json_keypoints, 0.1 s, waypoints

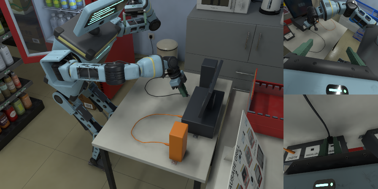R 678 -19 57, 44 1 -90, -2 100 0, 17. L 308 177 340, 40 -76 -50, -88 -47 0, 110. Base. Camera 953 -1097 979, -35 69 -64, 91 40 -6
{"right": {"points": [625.3, -19.7, 164.3, 678.4, -36.9, 56.5, 677.9, -0.1, 56.7]}, "left": {"points": [259.5, 268.9, 400.8, 250.3, 146.9, 340.2, 365.4, 207.5, 340.3]}, "base": [0.0, 0.0, 0.000]}

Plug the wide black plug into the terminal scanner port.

{"right": {"points": [626.7, -19.6, 162.8, 679.8, -28.6, 55.0, 679.5, -8.6, 55.1]}, "base": [0.0, 0.1, 0.000]}
